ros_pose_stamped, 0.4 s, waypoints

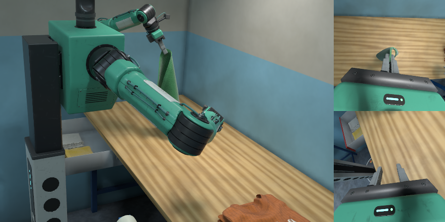R 396 -253 1006, 0 63 -77, 94 -27 -22, 42. L 519 226 1269, 49 -9 -87, -20 -98 -1, 3. Base. Camera -367 -1408 1696, 46 81 -37, 88 -47 6
right_pose: {position: {x: 0.3958, y: -0.2526, z: 1.0060}, orientation: {x: -0.772, y: -0.539, z: -0.192, w: 0.277}}
right_gripper: {position: 0.0424}
left_pose: {position: {x: 0.5194, y: 0.2257, z: 1.2688}, orientation: {x: 0.961, y: -0.097, z: 0.258, w: 0.023}}
left_gripper: {position: 0.0029}
base: {forward: 0.0000, left: 0.0000, turn_left: 0.000}

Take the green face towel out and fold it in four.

right_pose: {position: {x: 0.3957, y: -0.2524, z: 1.0059}, orientation: {x: -0.772, y: -0.539, z: -0.192, w: 0.278}}
left_pose: {position: {x: 0.5208, y: 0.2222, z: 1.2720}, orientation: {x: 0.962, y: -0.089, z: 0.256, w: 0.025}}
left_gripper: {position: 0.0000}
base: {forward: -0.0001, left: 0.0000, turn_left: 0.000}
